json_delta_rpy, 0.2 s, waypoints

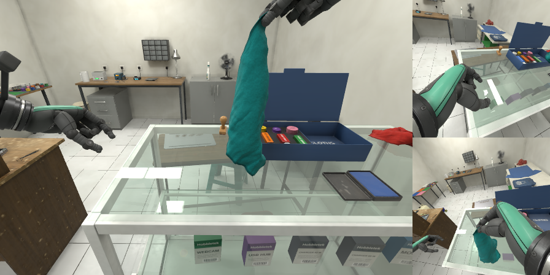R 506 -104 405, 14 76 -64, 98 -18 0, 0, tips 9 43 125, 17 48 124, 6 45 63, -10 43 56, -22 42 51. L 514 241 160, -1 -71 -71, -100 1 0, 30, tips 15 -16 125, 15 -78 126, 6 -44 74, -10 -40 66, -22 -39 59. Base. Head 0 23. Camera 129 0 368, 89 0 -46, 0 -100 0

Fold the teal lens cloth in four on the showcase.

{"right": {"position": {"x": 0.1, "y": 0.1, "z": -0.3}, "rotation": {"roll": 0.0, "pitch": 0.0, "yaw": 0.5}, "thumb": {"thumb_x": 8.1, "thumb_y": 22.0, "thumb_z": -7.4}, "index": {"index_x": 3.8, "index_y": -18.4, "index_z": -8.5}, "middle": {"middle_x": 0.1, "middle_y": -0.6, "middle_z": -0.2}, "ring": {"ring_x": -0.1, "ring_y": 0.3, "ring_z": -0.2}, "little": {"little_x": 0.4, "little_y": 0.0, "little_z": 0.0}}, "left": {"position": {"x": 1.1, "y": -2.1, "z": 0.8}, "rotation": {"roll": -0.5, "pitch": 0.0, "yaw": -0.5}, "grip": 0.27, "thumb": {"thumb_x": 0.0, "thumb_y": -4.0, "thumb_z": 0.0}, "index": {"index_x": 0.0, "index_y": 4.0, "index_z": 0.0}, "middle": {"middle_x": 0.0, "middle_y": 0.1, "middle_z": -0.7}, "ring": {"ring_x": 0.0, "ring_y": -0.1, "ring_z": -0.5}, "little": {"little_x": 0.2, "little_y": 0.0, "little_z": 0.0}}}
